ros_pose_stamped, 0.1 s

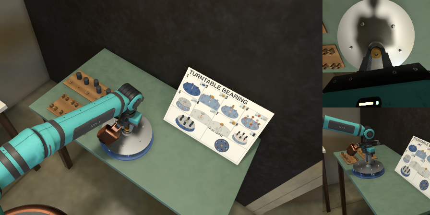R 692 -33 880, 0 -1 -100, 28 -96 1, 27. Camera 246 -393 1847, 53 26 -81, 60 -79 14
pose: {position: {x: 0.6916, y: -0.0332, z: 0.8798}, orientation: {x: 0.990, y: 0.139, z: 0.001, w: 0.003}}
gripper: {position: 0.0268}

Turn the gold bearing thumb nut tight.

pose: {position: {x: 0.6918, y: -0.0331, z: 0.8796}, orientation: {x: 0.992, y: 0.125, z: -0.001, w: 0.000}}
gripper: {position: 0.0004}
